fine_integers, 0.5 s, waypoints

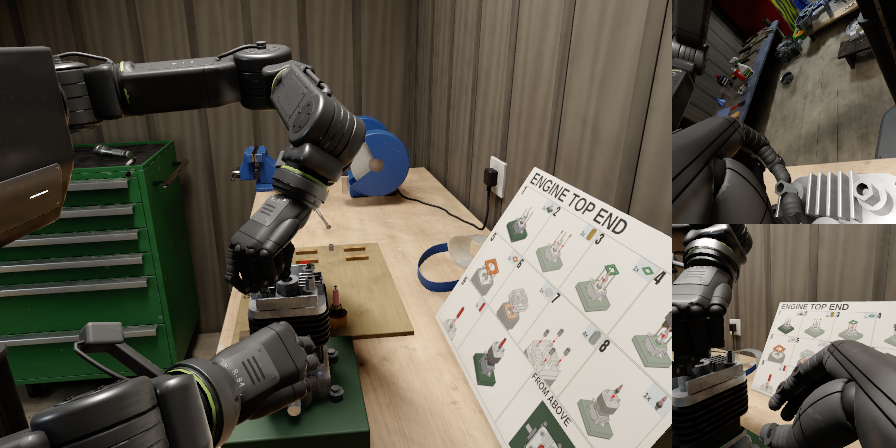R 482 -99 175, -18 76 -62, 79 49 36, 11, tips 13 27 105, 18 51 105, 3 51 105, -10 52 102, -23 53 92. L 440 6 188, 0 1 -100, 63 78 0, 4, tips 16 -26 91, 16 -48 93, 6 -38 53, -9 -36 47, -18 -35 43. Base. Camera 625 -479 462, -18 92 -35, 98 18 -4
48165,-9923,17489,-10069,-22168,-9249,1081,1266,2743,10454,1760,5087,10537,343,5080,10515,-1045,5150,10238,-2323,5314,9161,43974,649,18786,-10476,-29565,-83,423,1625,-2620,9053,1643,-4820,9266,572,-3787,5288,-854,-3574,4728,-1821,-3488,4325,0,0,0

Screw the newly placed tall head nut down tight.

48171,-9921,17507,-10078,-22183,-9233,1085,1270,2738,10458,1758,5146,10579,344,5085,10520,-1047,5144,10240,-2307,5347,9155,44332,916,18786,5016,-31045,-74,711,1621,-2456,9056,1636,-5069,9270,572,-3740,5353,-864,-3598,4714,-1749,-3345,4362,-4,-1,-4
